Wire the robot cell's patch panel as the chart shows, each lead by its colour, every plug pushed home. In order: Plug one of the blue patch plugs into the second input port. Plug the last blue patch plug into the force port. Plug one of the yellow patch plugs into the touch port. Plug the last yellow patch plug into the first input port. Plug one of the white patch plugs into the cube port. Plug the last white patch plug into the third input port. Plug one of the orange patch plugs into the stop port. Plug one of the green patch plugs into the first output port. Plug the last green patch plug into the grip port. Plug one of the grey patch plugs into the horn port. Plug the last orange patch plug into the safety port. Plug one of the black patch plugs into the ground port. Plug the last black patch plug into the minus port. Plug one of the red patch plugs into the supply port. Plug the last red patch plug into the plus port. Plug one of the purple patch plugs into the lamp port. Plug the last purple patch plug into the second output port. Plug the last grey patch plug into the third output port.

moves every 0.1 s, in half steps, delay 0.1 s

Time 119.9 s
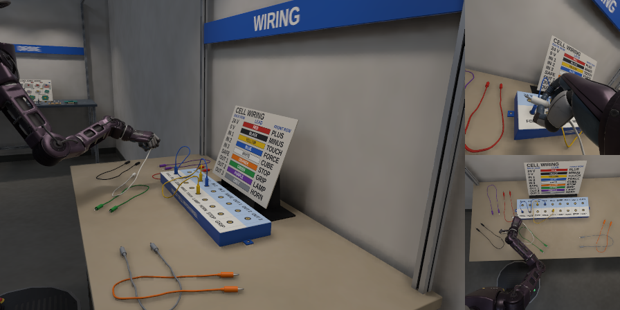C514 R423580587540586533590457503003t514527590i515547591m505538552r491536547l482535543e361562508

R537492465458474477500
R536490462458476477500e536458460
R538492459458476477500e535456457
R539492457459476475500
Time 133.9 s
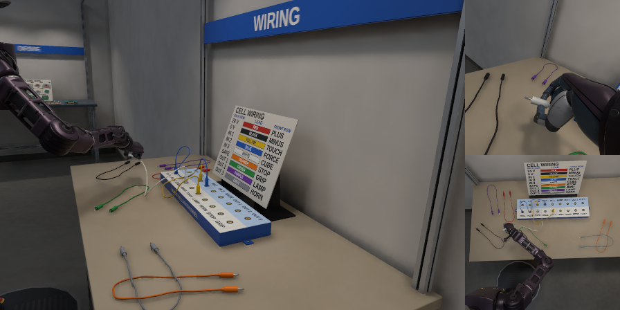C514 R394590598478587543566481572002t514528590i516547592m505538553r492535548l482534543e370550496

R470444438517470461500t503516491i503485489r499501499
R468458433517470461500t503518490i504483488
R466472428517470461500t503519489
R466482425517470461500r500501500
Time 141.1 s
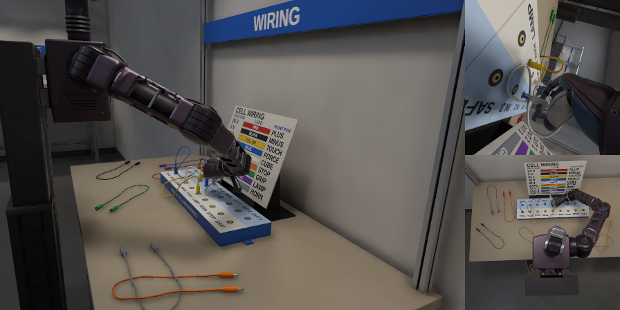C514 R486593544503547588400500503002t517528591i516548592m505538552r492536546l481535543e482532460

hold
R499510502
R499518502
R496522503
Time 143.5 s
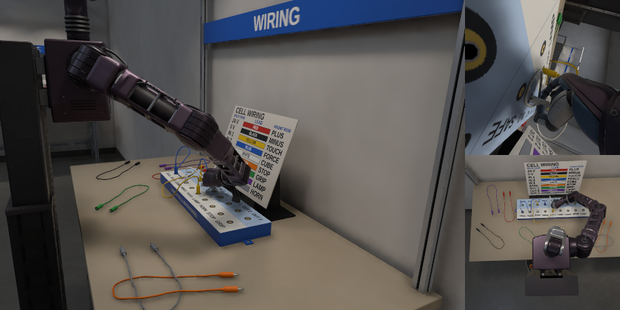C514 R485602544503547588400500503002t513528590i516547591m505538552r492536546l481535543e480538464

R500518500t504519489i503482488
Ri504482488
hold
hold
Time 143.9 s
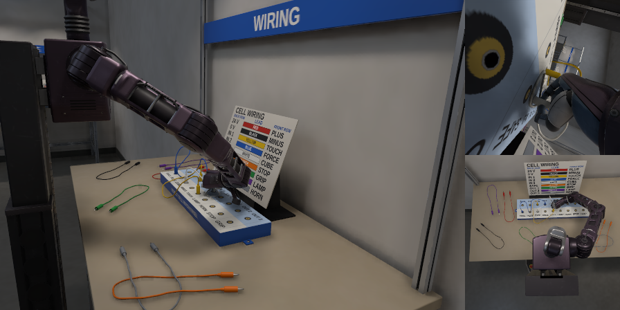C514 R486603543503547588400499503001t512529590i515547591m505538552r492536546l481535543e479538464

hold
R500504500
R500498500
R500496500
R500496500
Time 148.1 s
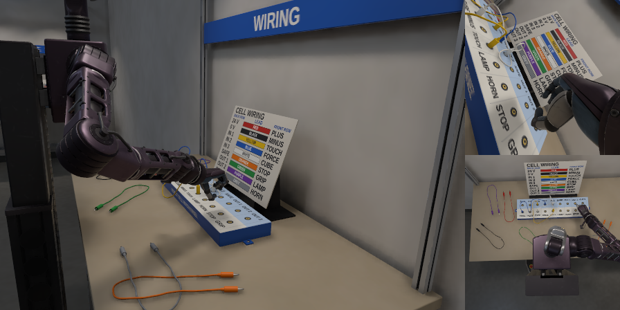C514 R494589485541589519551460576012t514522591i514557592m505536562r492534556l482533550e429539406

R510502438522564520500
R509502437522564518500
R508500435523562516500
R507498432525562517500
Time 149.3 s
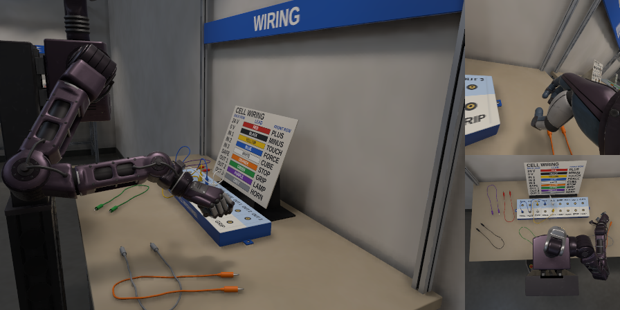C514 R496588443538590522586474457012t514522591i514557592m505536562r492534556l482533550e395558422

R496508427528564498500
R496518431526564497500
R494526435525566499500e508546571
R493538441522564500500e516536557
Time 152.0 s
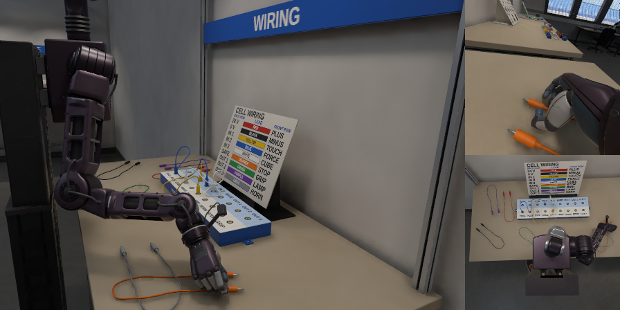C514 R503616414551586504507500400012t514522591i514557592m505536562r492534556l482533550e411573444

R505522503
hold
R501506503
R501506503
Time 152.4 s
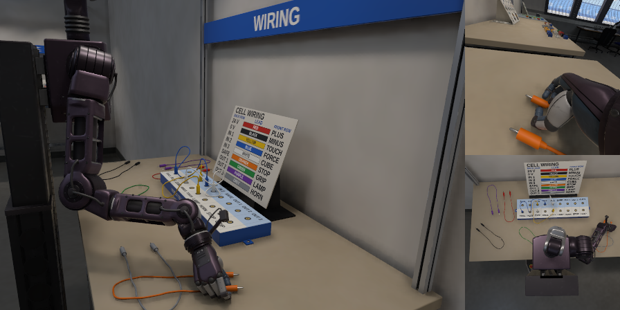C514 R504618414551586504507500400012t515522590i514556591m505536562r492534556l482533550e412573445

hold
hold
Rt500504500i501496500
hold
Ri500495500
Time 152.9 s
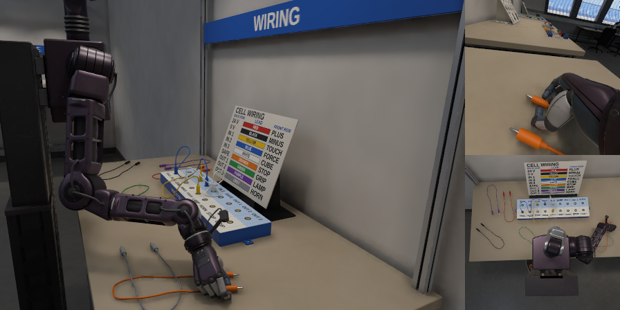C514 R504618414551586504507500400008t515524590i515554591m505536562r492534556l482533550e412573445

Ri500496500
Rt499502501i500496501
Rt499497501i500496501
Rt499497500i500496500
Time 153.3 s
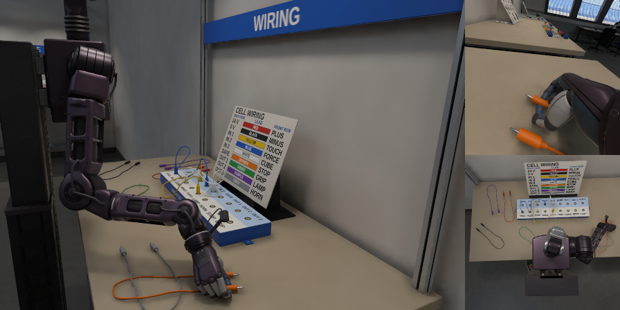C514 R504618414551586504507500400005t515526591i515550592m505536562r492534556l482533550e412573445

R499504502t499501499i500498499
R498494504t500509496i501492495m500500498r500500498l500500498e497498492
R498480504t501516493i503487492m500500497e496496489
R501460503t501517492i503486491r500500497l501500498e495494487
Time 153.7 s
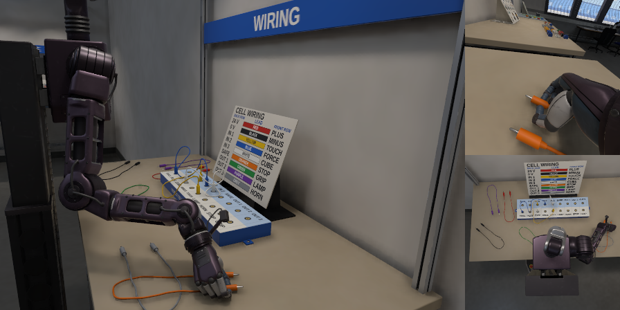C514 R504617414551586504507500400002t515527589i516547590m505536560r492534554l482533549e412573444

R499446502t501512495i502490494m500500497l501500498e495494487
R499444502t501510496i502491495r500500498e498494486
R499450502t501507497i501493497m500500497r500500498l500500498e500496487
R501468503r500500498l500500498
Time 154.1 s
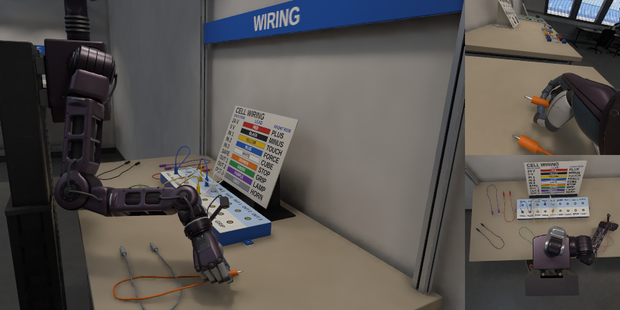C514 R504608414551586504507500400002t514528590i517547591m505536557r492534552l483533547e411572441

Rm500500497r500500498
Rt502508497r500500498l500500498
hold
Rm500501498r500501498l500501498
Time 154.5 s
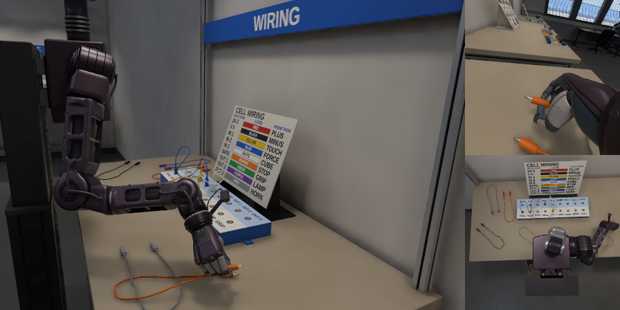C514 R504606414551586504507500400002t514527590i516547591m505536554r492534549l482533544e411572441

R502486501494494499500
R504462502480484499500
R504440504468474497500
R504430511462466499500r499501499l500501500
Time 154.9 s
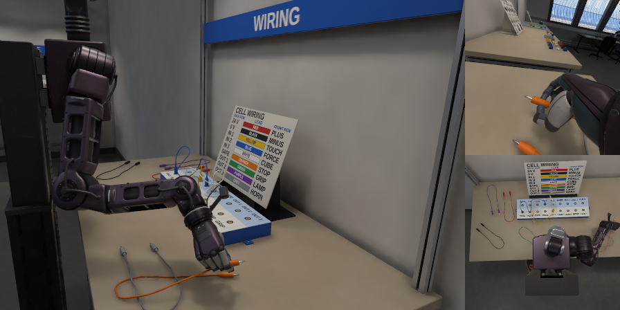C514 R504600414552586499516490402003t514527590i516547591m505537553r492534548l482534543e410571438

R505432518462462499500e478474454
R507436526462460501500t502509496i501492495e482470451
R508444533462460501500t502508497i501492496r500501499e486470455
R508450542463460502500e491474460
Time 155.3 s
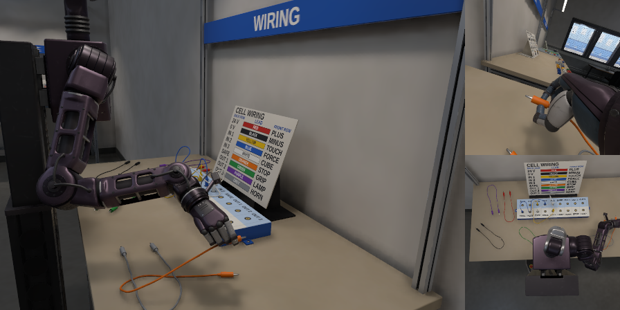C514 R506588417553585491539466415003t515527590i515547591m505537553r491535547l482535543e406566430

R510456552464458505500t501508497
R509464563463458506500
R510470570463460506500t501509496i502492495
R510478574463462506500t501508497
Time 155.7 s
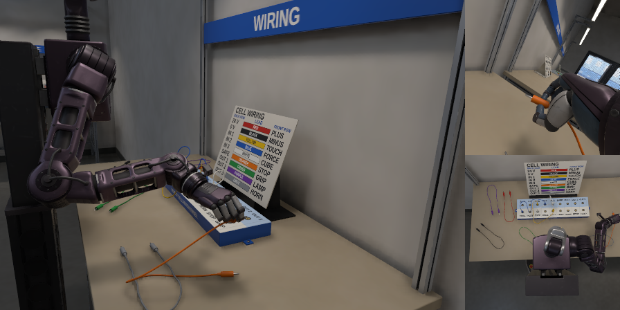C514 R507581428553583484561450438003t515527590i516547591m505537553r492536547l482535543e406562424

R511482577463462506500t501509496e525482477
R509484580462462506500t501508497
R509486580462462504500t501509496
R509488582462462501500t501511495i501490494
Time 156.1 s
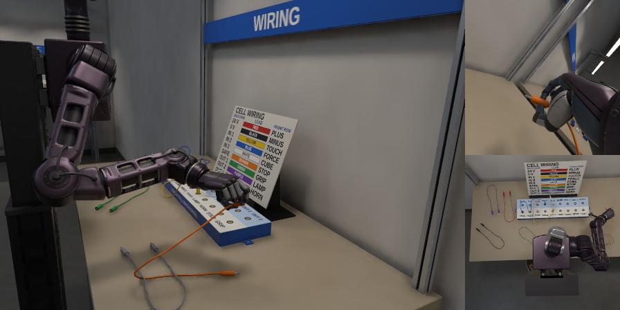C514 R509577442555580477574441469003t515527590i517547591m505537553r492536547l482535543e411559421

R507488581461464498500t501510496i500491495l500501499
R504490582462464497500t501509496i501492495e529494494
R502492581462462495500t501508497i502493496e531492491
R499494580462460495500t501509496i502492495e529490490
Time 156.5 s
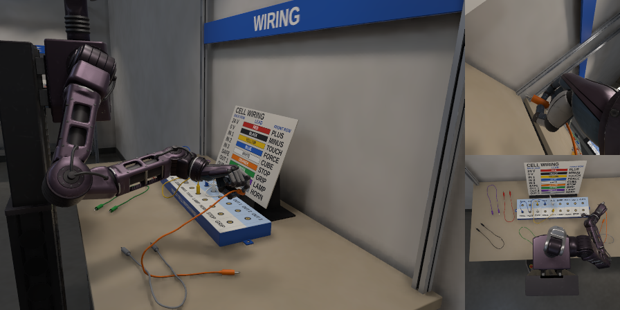C514 R510575457562573471576435503002t515527590i516547591m505537553r492536547l482536542e417559420

R491498576462460497500t501511495i502490494e525490490
R488500574462460497500t501510496i501491495e525486490
R482504569463460498500t501511495i501490494e524484487
R479506565462460499500t502512494i502488493e526480484
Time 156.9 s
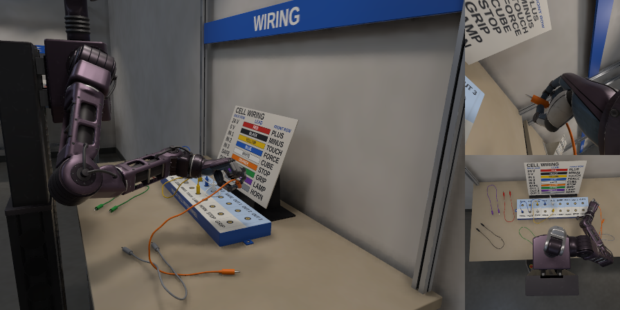C514 R509575471572563471569439538002t515528590i519547591m505537553r492536547l482536542e422557419

R475512559462460501500t502514493i500487491e526480484
R473516556462462501500t502516492i501485490e528478485
R473522551462462501500t502517490i503484489
R475526546459464502500
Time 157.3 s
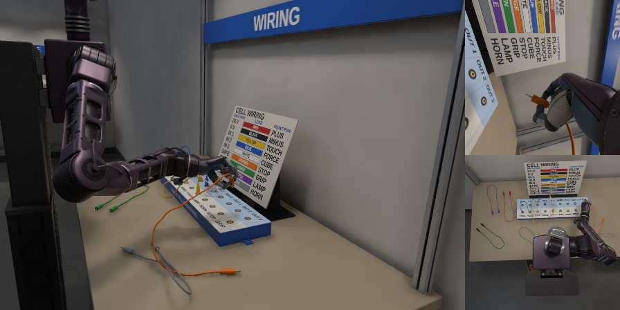C514 R504577481578557475556453568002t515528590i516547591m505537553r492536547l482536542e426553416

R475534541456466503500
R478540536456468503500
R480546532456470503500
R483550525458474504500t502515492i502486490
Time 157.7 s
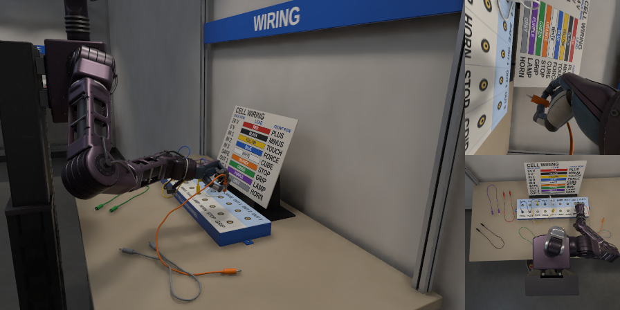C514 R500584488583550476540476589001t515529589i516547591m505537553r492536547l482536542e432552416

R488550521461480503500t502516491i503484489
R492546516466486506500
R495534511476490504500
Rt502515492i503486490
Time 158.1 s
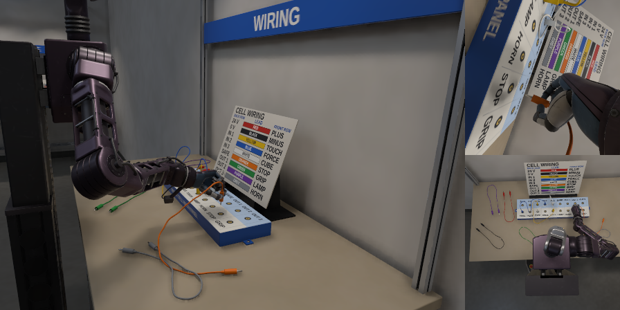C514 R498593491585547474530498595001t515529589i516547591m505537553r492536547l482536542e435553419

Rt502513494i503487492
R499500502499500502500t501508497i502491496m500501499
Rt501506497i501493496
Rt501507497
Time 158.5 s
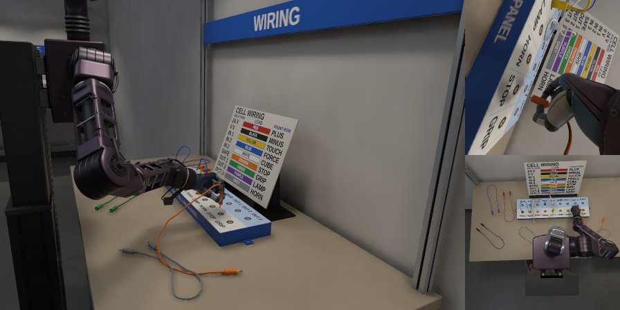C514 R498594491584547474529500596003t515528590i517547591m505538552r492536547l482536542e435553419

R501498503
hold
hold
R500510504
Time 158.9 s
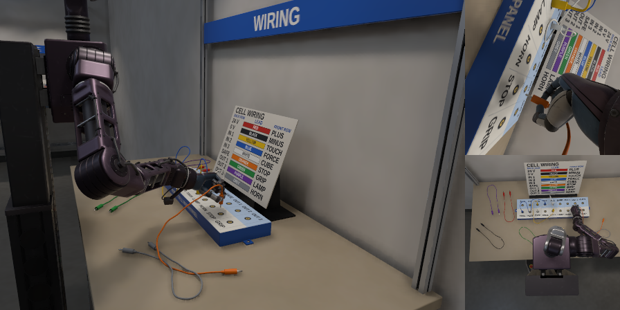C514 R498594491584547474529500596003t515527590i515547591m505538552r492536547l482536542e435553419

R502518505
R504522506
R504520506
R502516505
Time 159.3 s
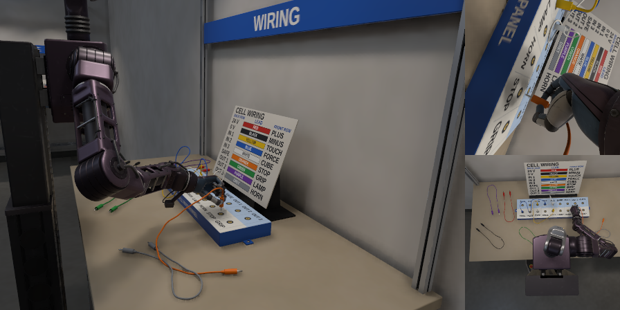C514 R499597492584547474529500596003t515527590i515547591m505538552r492536547l482536542e434555421

R500512504
R499508502
R499506502
R500504500
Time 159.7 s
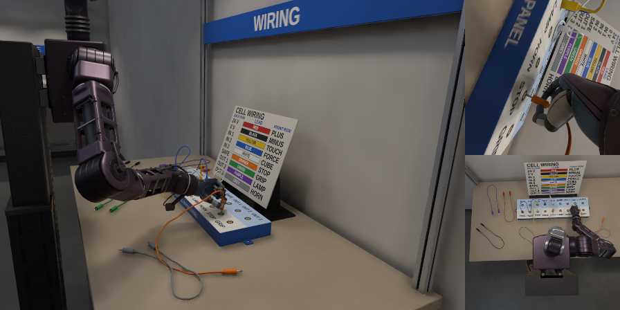C514 R499599492585547474529500596003t515527590i515547591m505538552r492536547l482536542e434556422

R499506502t501509496i502492495m500500501
Rt501511495i502490494
Rt501513494i502489493
Rt502514493i502487492
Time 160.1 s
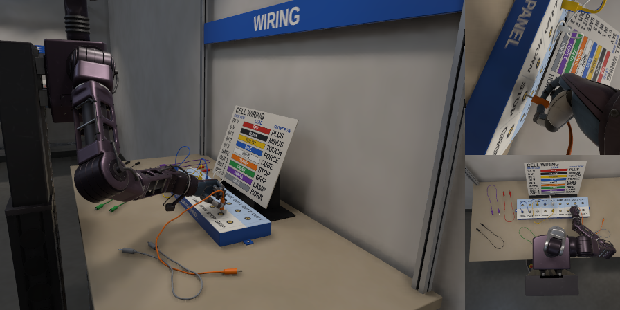C514 R499599492585547474529500596002t514528589i517547591m505538553r492536547l482536542e434556422

Rt502515492i501485490
Rt503517491i502484489
hold
hold
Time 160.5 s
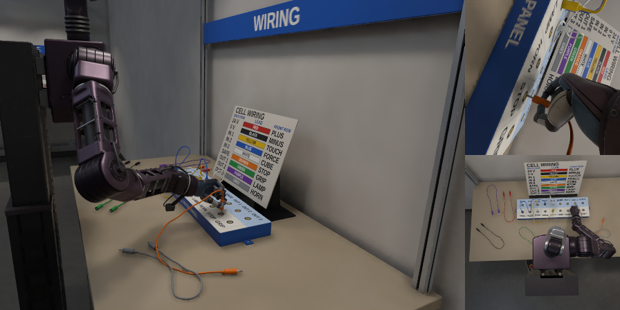C514 R499599492585547474529500596002t514529589i516547590m505538553r492536547l482536542e434556422

R498494499
R498486499
R500486500
Rt502512494i502488492
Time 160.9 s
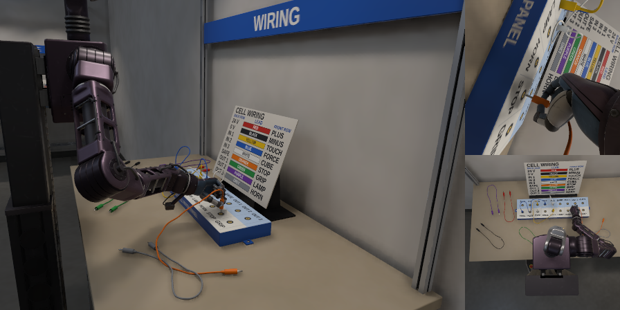C514 R499597492584547474529500596002t514529589i516547590m505538553r492536547l482536542e434555421

Rt501507497i501492496m500500499
Rt501506497i501493496
hold
hold
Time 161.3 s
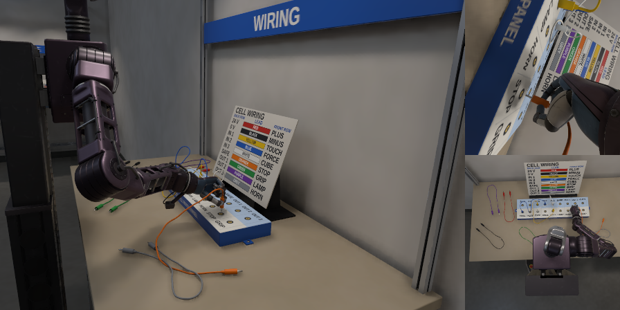C514 R499597492584547474529500596003t515527590i516547591m505538552r492536547l482536542e434555421

R497504501
R494506499
R494508499
R497508501
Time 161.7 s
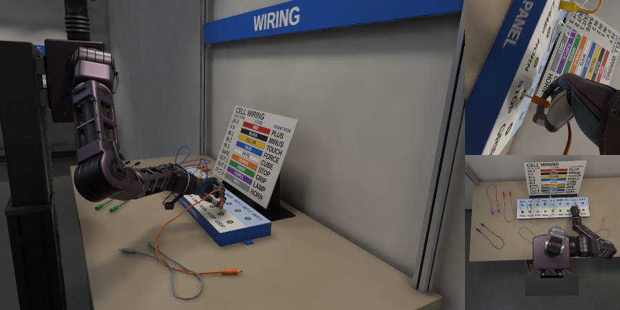C514 R498598492584547474529500596003t515527589i516547591m505538552r492536547l482536542e434555421

R499508502
R499506502
R499506502
hold
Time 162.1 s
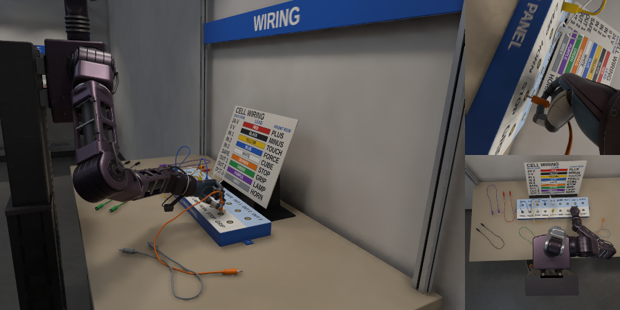C514 R498599492584547474529500596003t515527589i516547591m505538552r492536547l482536542e433556421

hold
R500502500
hold
hold
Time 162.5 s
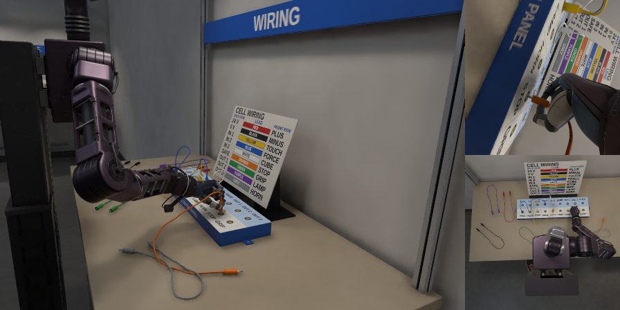C514 R498600492584547474529500596003t515527589i516547591m505538552r492536547l482536542e433556421

Rt502510496i502491495m500500501
Rt502512495i502489494
Rt502513494i502488493
Rt502515493i501486491
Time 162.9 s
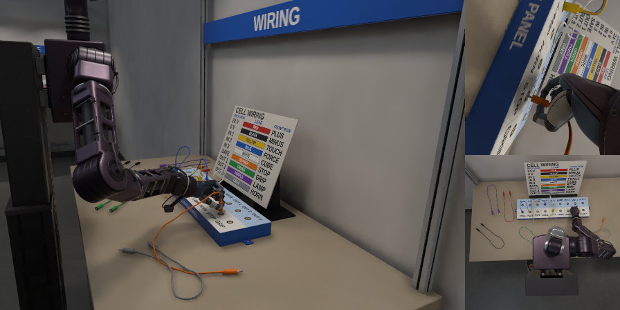C514 R498600492584547474529500596002t515528589i517547591m505538553r492536547l482536542e433556421

Rt502513494i502487492
Rt501508497i502491496m500500499
Ri502492497
R499502502
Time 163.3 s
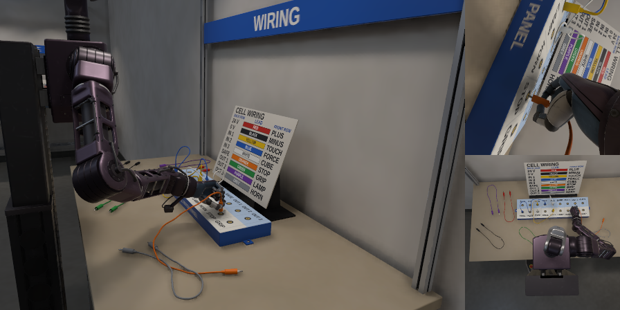C514 R498600492584547474529500596002t515528590i518547591m505538552r492536547l482536542e433556421

R498506499t501510495i500490494
R496512498t501512494i500488493m500500501
R498516499t501514493i500486491
R499516502t502516492i503485490e500502504
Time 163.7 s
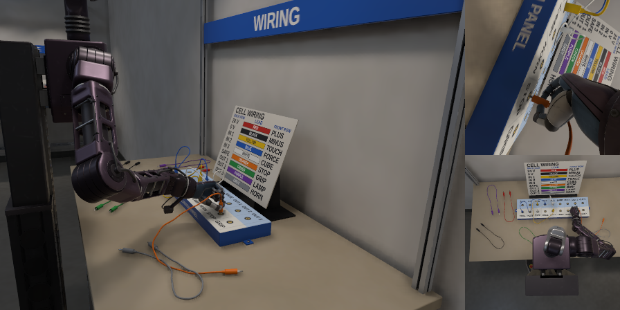C514 R498601491585547474529500596002t514529589i515547591m505538552r492536547l482536542e432556421

R499518502t503517491i504483489e500504504
R497520501t503517490i503482488e498504504
R497522501
R497518501
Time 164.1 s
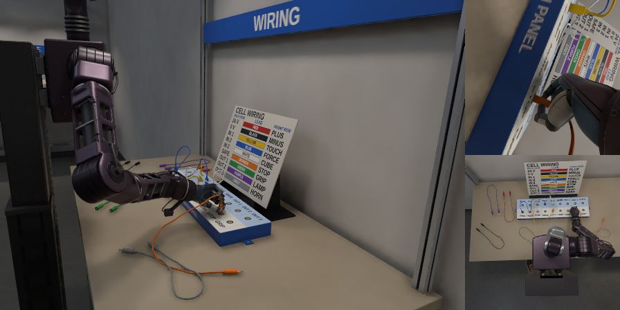C514 R498603491585546474529500596000t513530589i516547591m505538553r492536547l482536542e432557422

hold
hold
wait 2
R495504502
R495496502
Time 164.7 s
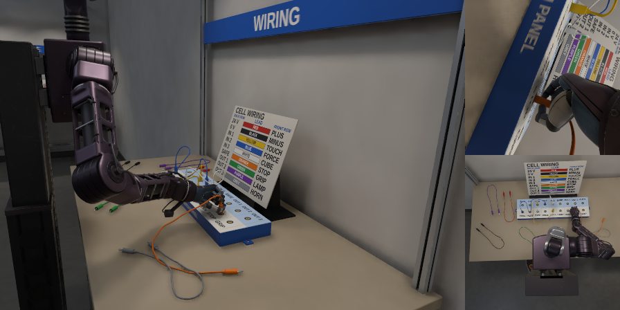C514 R498603491585547474529500596000t512530589i516547591m505539553r492536547l482536542e432557422

R495494502
R495494502t504517491
Rt502512494i502488492m500499502r500500501l500500501
R492496503t501501499i500500498m500500505r500498505l501498504
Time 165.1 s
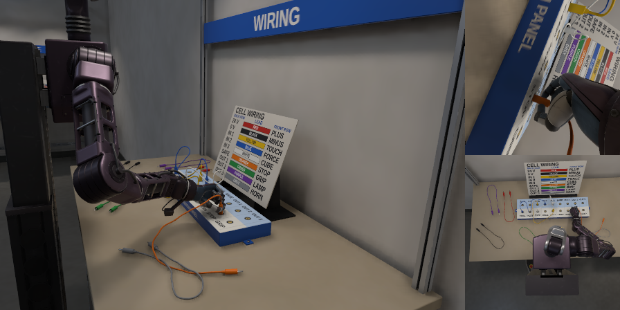C514 R498602491584547474529500596000t514530589i516547592m505538553r492536547l481536542e433557422

R480488508t500493502i498509500m500498507r500498508l501498505
R467476513t500491502i498510499m500499505l501498506
R457454515t500491502i498509499m500500505
R458438513t500496500i499504500m500500503r500500502l500499502
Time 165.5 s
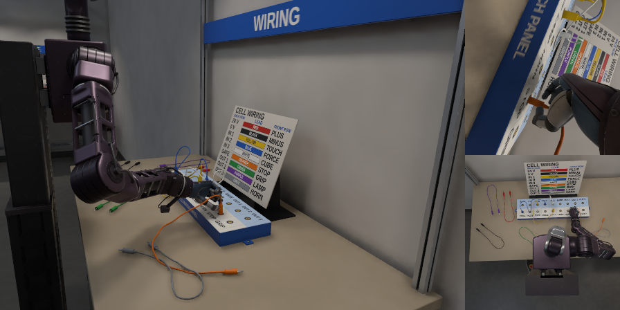C514 R493598493584547474529500596013t514522591i514557591m505537560r492534554l482533549e431556421

R463426513i500500501l500500501
R468428511t500501499i500498500l500500501
R480450508
R493476505
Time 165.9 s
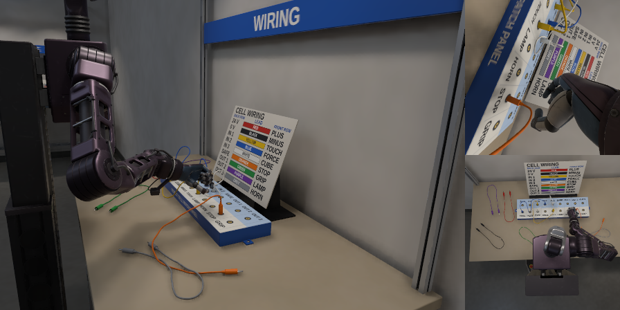C514 R487586494584547474529500596014t514521591i514557591m505537562r492534555l482533550e431554418

hold
R501500503
hold
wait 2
R499500506509486504500
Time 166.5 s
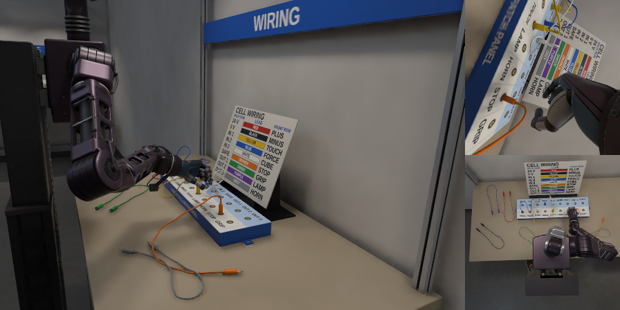C514 R487585495584547474529500596013t514521591i514557591m505537562r492534555l482533550e431554419

R498500508517470511500t500502499i500497499m500500499r500500499l500500499
R492500512523458516500t500499500i500500501m500500501r500500501l500499500
R484502514525456521500t500502499i500498499m500500499r500500499l500500499
R471504519527454527500t500500501i500501501m500500501r500500501l500500501
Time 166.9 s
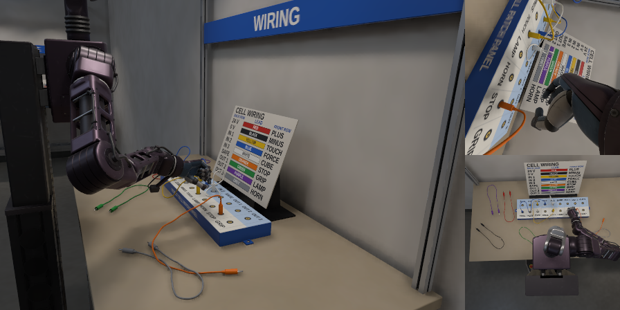C514 R486585497584554496511491599012t514522590i514556591m505536562r492534555l482533550e436544411

R461504521527454531500i500501500
R449506522525456535500
R444506524523456538500
R438508525519456538500
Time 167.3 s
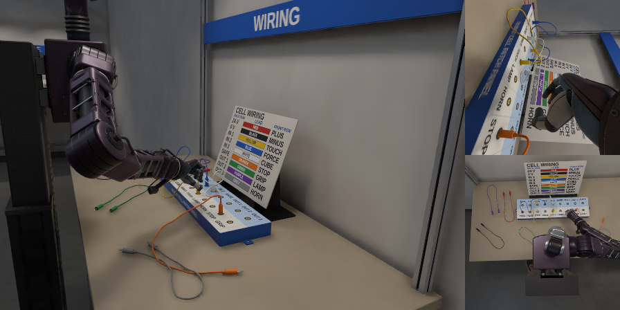C514 R477587501568568528486474596012t514522591i514557592m505536563r492534556l482533550e438535407

R433508527516454539500
R430508530512454539500
R430508530508454538500
R434510530503454535500
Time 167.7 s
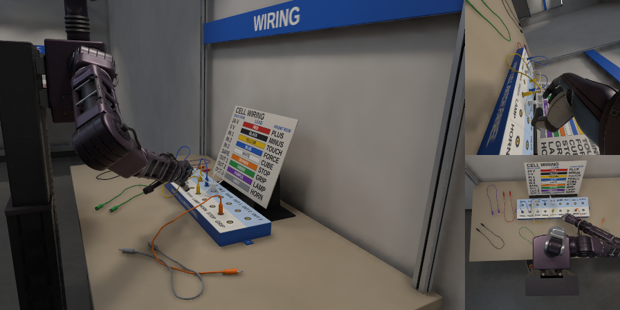C514 R464588507537577551468459585012t514522591i514557592m505537563r492534556l482533551e445532408

R434510530497454532500e561496535
R436510531492452530500
R433510532489450528500
R435510533483448525500
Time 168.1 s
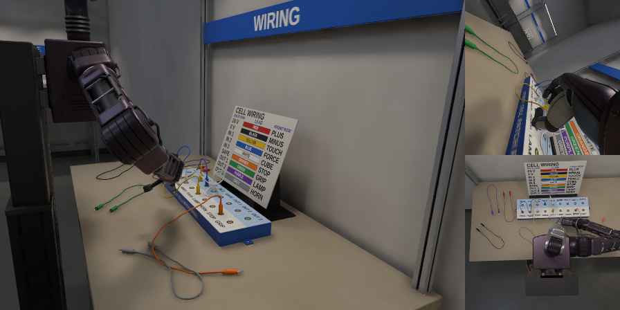C514 R450590512504583556453452574012t514522591i514557592m505537563r492534556l482533551e457532416

R434508534478448522500
R436504535474448516500
R436500535471448513500
R438494536467448508500
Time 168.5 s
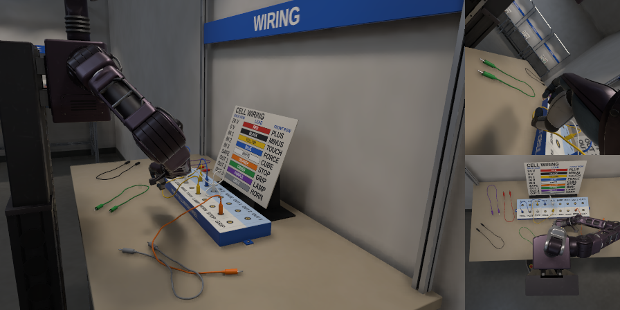C514 R437592517476588541436454562012t514522591i514557592m505537563r492534556l482533551e469535431

R438490536464450505500
R438486536461452498500
R437486533460454496500
R438488532457456492500
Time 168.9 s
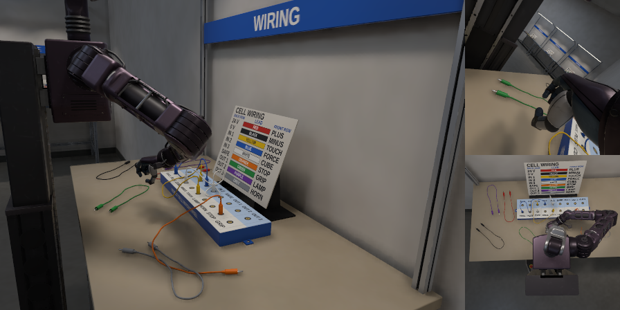C514 R425590523466594509419466548012t514522591i514557592m505537563r492534556l482533551e480535455

R438498530454458489500
R445518526453462486500
R451540523454468484500
R462558515459478484500
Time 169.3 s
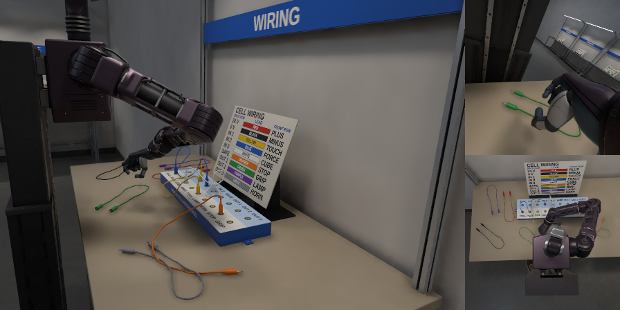C514 R414592527475593473407484532012t514522591i514557592m505537563r492534556l482533551e480535484

R471566508467484486500
R480564504476490490500
R488554501484494492500
R495534502
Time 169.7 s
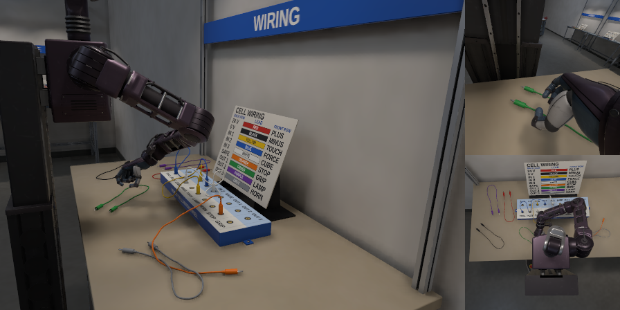C514 R410603527486587452403498524012t514522591i514557592m505537563r492534556l482533551e473541497

R497514501497500496500
hold
hold
hold
